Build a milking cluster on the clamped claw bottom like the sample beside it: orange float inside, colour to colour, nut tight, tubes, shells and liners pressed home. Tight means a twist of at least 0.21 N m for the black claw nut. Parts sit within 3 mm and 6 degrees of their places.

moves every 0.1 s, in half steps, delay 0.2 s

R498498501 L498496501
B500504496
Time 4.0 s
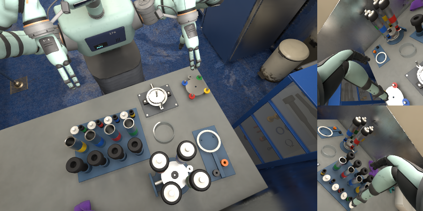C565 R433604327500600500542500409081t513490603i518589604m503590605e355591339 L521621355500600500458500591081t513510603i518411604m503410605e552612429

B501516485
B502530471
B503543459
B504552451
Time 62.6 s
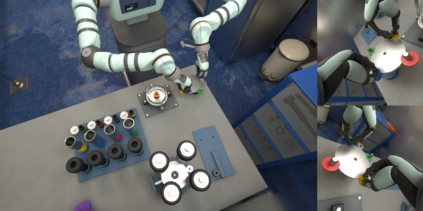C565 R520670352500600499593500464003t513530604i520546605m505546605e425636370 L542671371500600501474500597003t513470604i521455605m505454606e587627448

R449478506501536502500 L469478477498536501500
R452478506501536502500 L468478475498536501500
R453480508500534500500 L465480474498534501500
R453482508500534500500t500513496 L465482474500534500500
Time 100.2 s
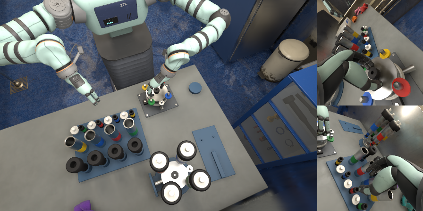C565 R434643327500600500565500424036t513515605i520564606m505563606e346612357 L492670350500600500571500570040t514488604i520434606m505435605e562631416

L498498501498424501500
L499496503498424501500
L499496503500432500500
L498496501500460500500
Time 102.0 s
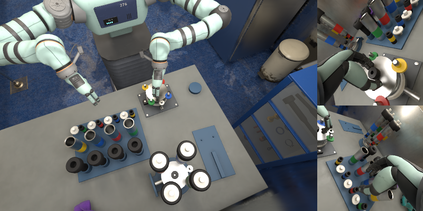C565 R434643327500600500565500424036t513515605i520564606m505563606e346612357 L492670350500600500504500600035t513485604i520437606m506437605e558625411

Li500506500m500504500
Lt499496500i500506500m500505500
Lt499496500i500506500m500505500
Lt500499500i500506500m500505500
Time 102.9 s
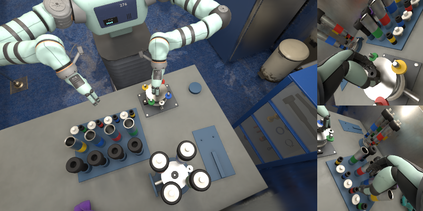C565 R434643327500600500565500424036t513515605i520564606m505563606e346612357 L492670350500600500504500600019t513478604i520447605m505446605e558625411

Li498516494
L501496502500502500500
L501496502500514500500
L501494502498526501500
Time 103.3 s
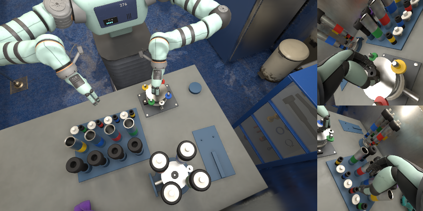C565 R433643327500600500565500424036t513515605i520564606m505563606e346612357 L492670350500600500506500600018t513477604i521448605m504446605e558626411

L501494502498532501500
L501496502500532500500
L501494502500532500500
L501494502500532500500
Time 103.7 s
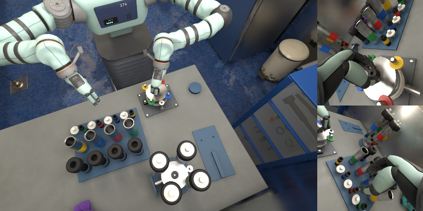C565 R434643327500600500565500424036t513515605i520564606m505563606e346612357 L492670350500600500526500597018t514477604i521447605m504446605e560627414

L501496502500532500500
L501496502498534501500
L501494502498534501500
L500494500500532500500
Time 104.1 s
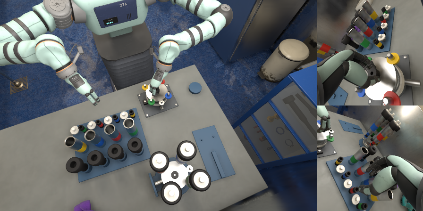C565 R434643327500600500565500424036t513515605i520564606m505563606e346612357 L492670350500600500549500587017t514477604i521447605m504446605e562628416

L500494500500532500500t500470487m500516493
L500494500500532500500
L500496500500532500500
L501496502500532500500
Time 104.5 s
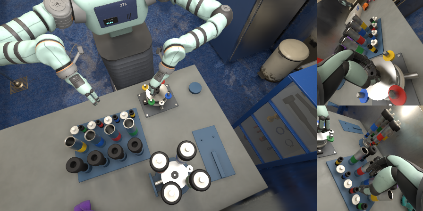C565 R434643327500600500565500424036t513515605i520564606m505563606e346612357 L492670350500600500569500573018t515477604i521447605m504446605e562629417

L500494500500534500500
L500496500500534500500
L500496500498532501500
L500494500498532501500
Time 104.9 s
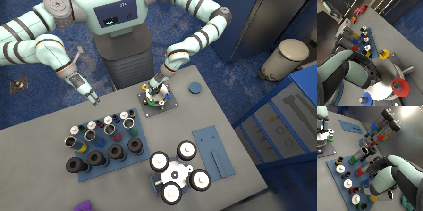C565 R434643327500600500565500424036t513515605i520564606m505563606e346612357 L492670350500600500586500551018t515477604i521448605m504446605e561631415

L500494500500532500500
L500496500500532500500
L500496500500534500500
L500494500500534500500t499469487
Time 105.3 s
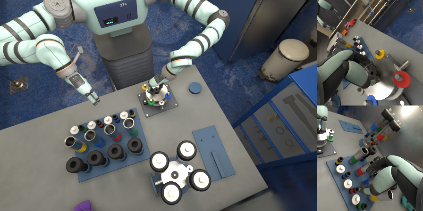C565 R434643327500600500565500424036t513515605i520564606m505563606e346612357 L492670350500600500595500532018t515477604i521448605m504446605e559633413

L500494500500532500500
L500496500500532500500
L500496500499532498500
L500494500499532498500
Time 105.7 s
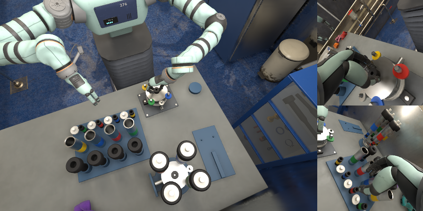C565 R434643327500600500565500424036t513515605i520564606m505563606e346612357 L492670350500600500600500504017t515477604i521447605m504446605e555634409

L498494501500534500500t498470486i497517493
L500496500500534500500
L499496498500532500500
L498494501500532500500
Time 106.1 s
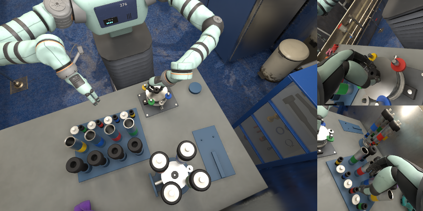C565 R434643327500600500565500424036t513515605i520564606m505563606e346612357 L492670350500600500598500480017t515477604i522448605m504446605e551634405

L498494501500534500500
L497496499500534500500
L497494499497534499500
L498494501497530499500t496470486m501515492
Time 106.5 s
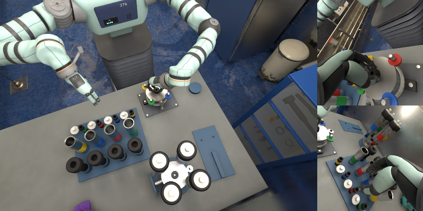C565 R434643327500600500565500424036t513515605i520564606m505563606e346612357 L493670350499600500590501457017t515477604i522448605m504446605e547633401

L497494499500520500500
hold
L498494501i495517493m499514493
hold
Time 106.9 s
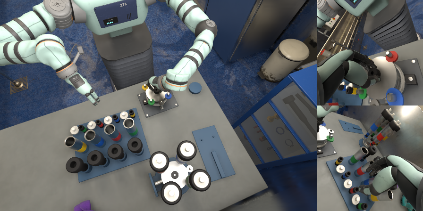C565 R434643327500600500565500424036t513515605i520564606m505563606e346612357 L492670350499600500585501447017t515477604i522448605m507446605e544632399

L499498503500500500500
hold
hold
hold
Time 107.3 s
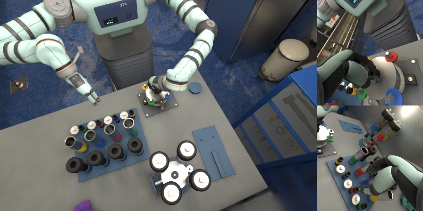C565 R434643327500600500565500424036t513515605i520564606m505563606e346612357 L493670350499600500585501447018t515477604i520447605m506446605e544632399

Lt498474490i497515495m499513495
Lt498489497i499506498m500506498
Lt500501500i501500500m500499500
Lt500501500i500499500
Lt499501500i500498500m500498500
Lt499502500i499498500m500498500
Lt499504500i500496500m500496500
Lt498509500i499489500m500491500
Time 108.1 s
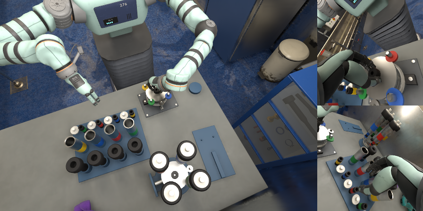C565 R434643327500600500565500424036t513515605i520564606m505563606e346612357 L492670350499600500585501447024t515480604i520444606m506443605e544632399

Li500491500m499492500
Lt498504500m499495500
hold
L501496502
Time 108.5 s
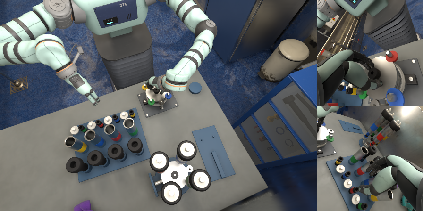C565 R434643327500600500565500424036t513515605i520564606m505563606e346612357 L492670350499600500585501447040t513487604i520434606m506435605e544632399

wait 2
L501498502499498498500
L501498502499470498500
L502498503500432500500
L502496503500414500500
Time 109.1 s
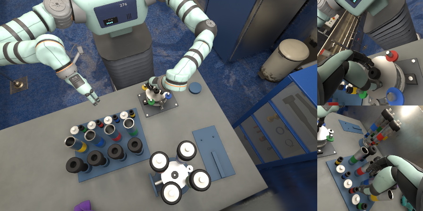C565 R433643327500600500565500424036t513515605i520564606m505563606e346612357 L492670350500600500589500455040t513487604i520434606m505434605e546632400

L502496503498410501500
L502496503498408501500
L501498502499408503500
L499498503499410503500
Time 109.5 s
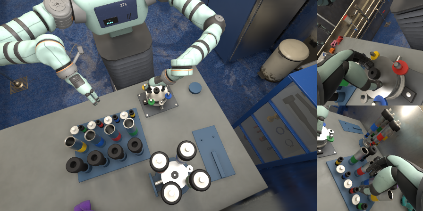C565 R434643327500600500565500424036t513515605i520564606m505563606e346612358 L493670350501600500598499521040t513487604i520434606m505434605e557633411

L499496503500410500500
L499496503500408500500
L501496502498408501500
L500496500498408501500
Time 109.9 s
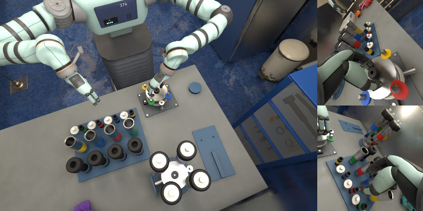C565 R434643327500600500565500424036t513515605i520564606m505563606e346612357 L493670350500600500554499584040t513487604i520434606m505434605e562628417

L500496500500410500500
L500496500500440500500
L498496501498476501500
hold
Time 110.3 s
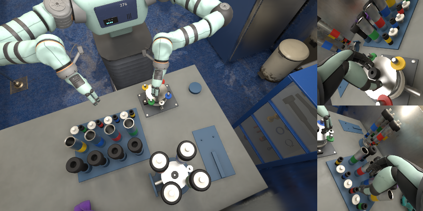C565 R433643327500600500565500424036t513515605i520564606m505563606e346612357 L493670350500600500505500600040t513487604i520434606m505434605e559624412

hold
Lt500498500i500503500m500502500
L500498504502500499500t500495500i500506500m500505500
Lt500495500m500505500
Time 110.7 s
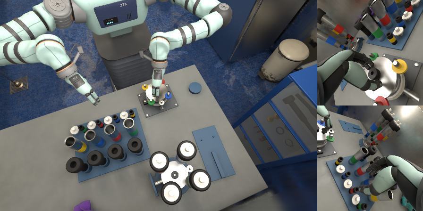C565 R434643327500600500565500424036t513515605i520564606m505563606e346612357 L493670350500600500504500600038t513486604i520436606m505435605e559624411

Lt500495500i500506500m500505500
Lt500496500i500507500m500505500
Lt500496500i500506500m500505500
Lt500496500i500507500m500505500
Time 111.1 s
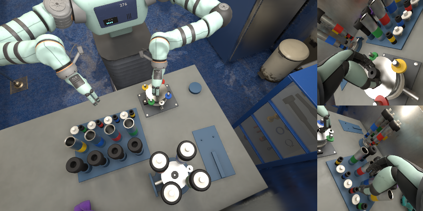C565 R434643327500600500565500424036t513515605i520564606m505563606e346612357 L493670350500600500504500600026t513481604i520443606m505442605e558623411

Lt500496500i499501499m500505500
Lt500495499i499505499m500503499
Lt501483495i498511496m500508496
Lt502476491i498515495m499511494
Lt503476491i498515495m499511495
L499496503t503478493
